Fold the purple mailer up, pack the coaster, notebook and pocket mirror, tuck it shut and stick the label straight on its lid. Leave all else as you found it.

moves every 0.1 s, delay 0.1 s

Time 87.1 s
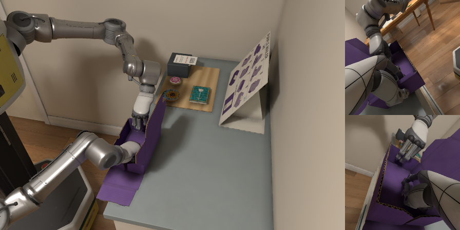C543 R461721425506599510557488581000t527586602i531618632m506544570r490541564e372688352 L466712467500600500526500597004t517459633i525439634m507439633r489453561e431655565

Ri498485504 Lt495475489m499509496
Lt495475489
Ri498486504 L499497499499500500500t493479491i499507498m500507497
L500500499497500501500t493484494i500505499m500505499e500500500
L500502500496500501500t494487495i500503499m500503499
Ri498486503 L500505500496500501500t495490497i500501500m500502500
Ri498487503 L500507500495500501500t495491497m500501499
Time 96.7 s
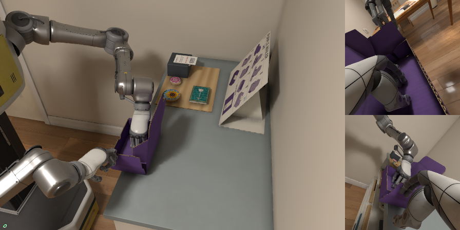C543 R444695400517595528548468581049t514520634i525586636m507584634r490543569e346670325 L465717445500600501509499600027t515472633i525429634m507429634r489455562e435659550

R517496521501481500500t499493501i501501500m500503502r500500503 Lt500495500m500500501r500499500
R515500521502483500500t497485502m500509503 L497508501t500496500
R512503522502487499500t498491502i500501501m500506503 Lt500497500m500499501r500500501
R510508523501492500500t499496500i500501500m500511502 Lt500498500r500501502
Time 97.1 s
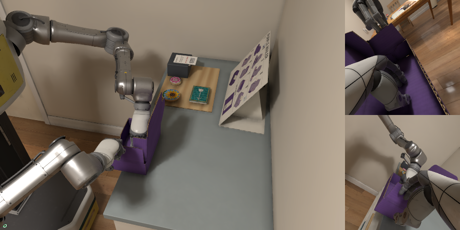C543 R450694408509594532527467590045t513519634i526584635m507577634r490543571e362669332 L465717445500600501509499600027t515472634i525428635m507429635r489454562e435659550

R508513524m500513502 Lt500499500i501498501m500498500r500501503
R506517521501500500500i500504500m500512501 Lr500501503
R504520517502500499500t500501500i500503500m500508501 Lr500501503
R503522513t500500501i500502500m500507500 Lt500500501r500501503
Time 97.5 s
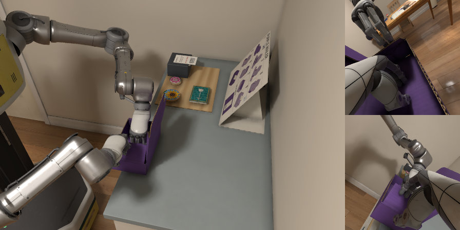C543 R453698416508594534522465591051t513518634i526584635m507586636r490543572e369673338 L465717445500600501509499600028t515472634i525429635m507427635r489455566e435659550

R502521510499500500500i500499500m500504500 Lm500499500
R502519507493501501500t500501500m500499500 Lr500500502
R501517505486501503500t501507499i500497500m500494499r500500499 Lt500501500i500498500
R501515504482500504500t501515497i499494499m500491498r500500497
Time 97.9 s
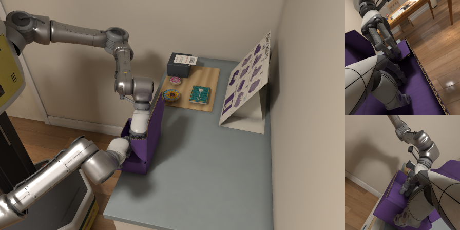C543 R454707420507595529522470593052t513519634i526584635m507589636r490543572e370677341 L465717445500600501509499600028t515471634i525428635m507426635r489456569e435659550

R501515503482500504500t501512498
R500513501485500504500t500504499i500497500m500497500r500500497 Lr500500501
R500511500488500503500t499503500r500501498 Lt500499500
R500509500490500502500t499504500i500498501m500499501 Lt500498500i500499500m500501500r500500499
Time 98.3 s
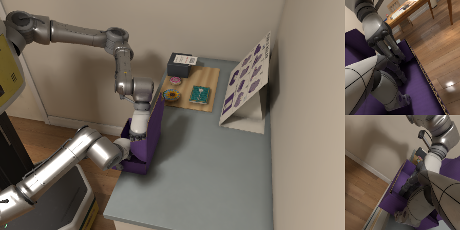C543 R454712419501600507523493597039t515526633i525580635m507582634r490543568e377672343 L465717445500600501509499600028t515472633i525428635m507426635r489456570e435659550

R500507499491500501500t499503500i500497500 Lt500497500r500500498
R499503499493500501500t499503500i500496500m500498500 Lt500497500r500500497
R499502499t499503500i500496500m500498500
R500501498498500501500t500504500 Lt500498500r500500498
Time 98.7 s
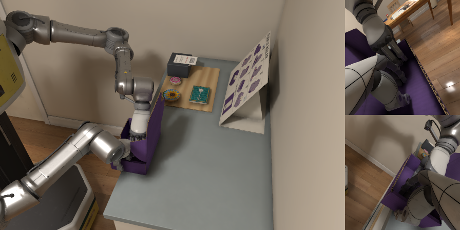C543 R454714419499600496523504597034t515529633i525578635m507580635r490544567e380670345 L465717446500600500509500600027t515471633i525427634m507427635r489456567e435659550

R500500498i500497500m500498500 Lt500499500
R499499497500500500500t500505499i500496499m500498499
Rt500504499i500495499m500497499
R499498497501500500500t500504499 Lr500500501
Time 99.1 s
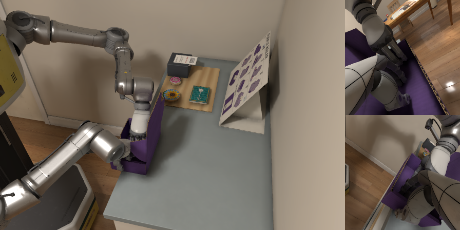C543 R453714418499600496523504597030t515531633i526577635m507578634r490544567e380669345 L465717446500600501509499600027t515471633i525427634m507427635r489456566e435659550

Rt499503499m500498500 Lt500498500
R500497497501501500500t499504499i499495499 Lr500499500
Rt499503499m500498500
R499497498501500499500t499503500i499495499 Lr500500499
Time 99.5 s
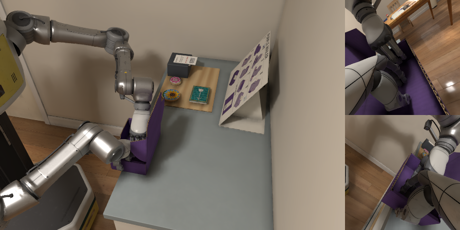C543 R454713417499600497524504597026t516534633i526575635m507576634r490544567e380669344 L465717446500600501509499600027t515471633i525427634m507427635r489455566e435659550

R499497498t499503499i499494499m500497499
R499497498501500500500t499505499i499494499m500497499r500500499
R499498498501500500500t499505499i499493499m500496500
R499498498501500500500t499506499m500496500
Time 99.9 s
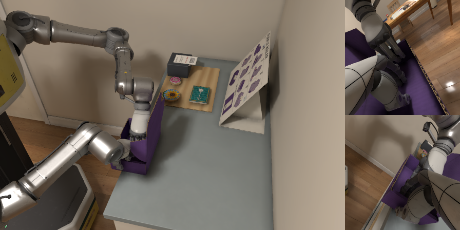C543 R453712417500600498524502597022t516536633i525573635m507574634r490544566e379669344 L465717446500600501509499600027t515471633i525427634m507427635r489456566e435659550

R499498498501500500500t499507498i500492498m500496499r499500499
R500497498501500500500t499508498i500491498m500494498
R500497498t499509497i499490498m500493498r500501499
R499497498t499510497i499490498r500501499
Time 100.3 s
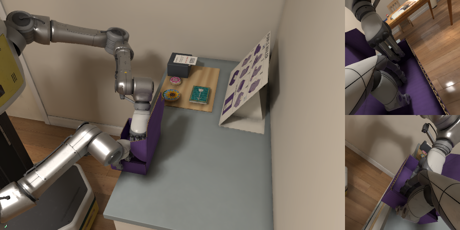C543 R453712416500600499524501597018t517538633i526572635m507572634r489544565e379669343 L465717446500600501509499600027t515471633i525427634m507427635r489456566e435659550

R499497498501500500500t499512496i499490497m499494498r500501498
Rt499513496i499489497m499493498
Rt499514495i498488496m499492497
R500497500t499516495r500500499
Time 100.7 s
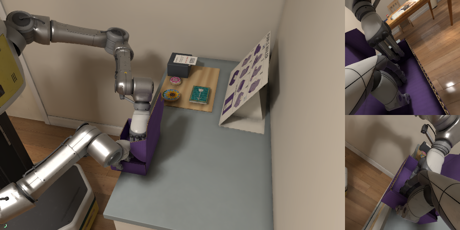C543 R453712416500600500524500597017t517538633i526570635m507571634r489545563e378669343 L465717445500600500509500600027t515470633i525426635m507427635r489456566e435659550

Rt499517494i498487496m500491497
Rt499518493
Rt499519493i498486496m500490497r500500499
Rt499520492i498485496m499489496
Rt499522491r500501499
R500497500t499523491i498484495m499488496
Rt499524490
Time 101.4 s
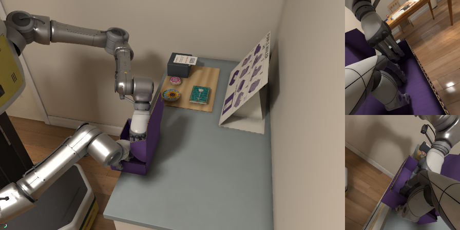C543 R453712416500600500524500597016t517538633i526570635m507570634r489546562e378669343 L465717445500600500509500600027t515470633i525426635m507427635r489456566e435659550

R500496500t499525489i498483494m500488495r500500499
Rt499526488m500487494
R499495500t500527488i497482494m500486494
Rt499527488
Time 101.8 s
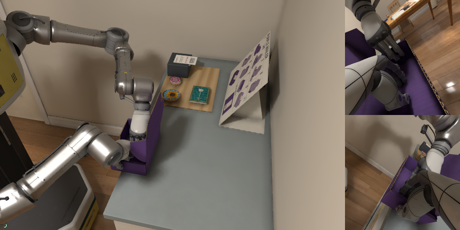C543 R453711416500600500524500597015t517539633i526569635m507570635r489546561e378669343 L465717445500600500509500600027t515470633i525426634m507427635r489456566e435659550

Rt499527488m499487495
Rt499527488
Rt499527488
Rt498526489m499493498
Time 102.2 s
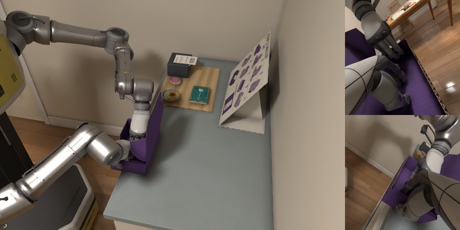C543 R453711415500600500524500597004t517542632i525562634m507563633r489546561e378669342 L465717445500600500509500600027t515471633i525427634m507428634r489456566e435659550

Rt498526488
Rt498525489i498488496
R500499502501500499500t496519492i499491497m500496498
R500502501503500499500t495514494i499494498m500498499
R500504501505500499500t494511496i500496499m501500500
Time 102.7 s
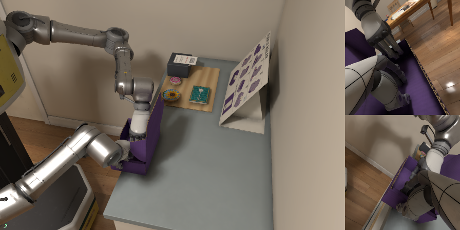C543 R453711415500600501524499597005t517542633i525562634m507563633r489546561e378669342 L465717445500600500509500600027t515470633i525427634m507427634r489456566e435659550

R500506501505500499500t494508497i500497499m500501501
R500508501505500499500t495507498i500498500m500502501
R500511501505500499500t495506499i500499500
R499511500505500499500t496505499m500499500
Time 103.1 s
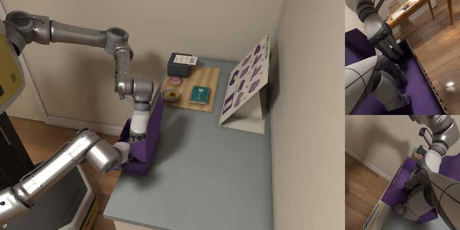C543 R453713415502600508524492597007t517541633i526562635m507565634r489546560e375671342 L465717445500600500509500600027t515470633i525427634m507427635r489456566e435659550

R499512500505500499500t496506498i500501500m500499499
R499513500t496506498
Rt500507498i499499500
Rt500507498m500501500
